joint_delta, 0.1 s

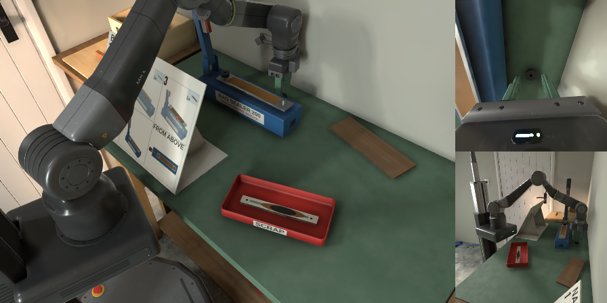R joints -21 66 49 0 65 -97, 718 177 44, 0 0 -100, 89 46 0, 44. Torso joints 482. Base. Camera 144 -604 736, 29 64 -71, 87 -48 -7

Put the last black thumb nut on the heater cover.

R501515498503491493500 B500500500
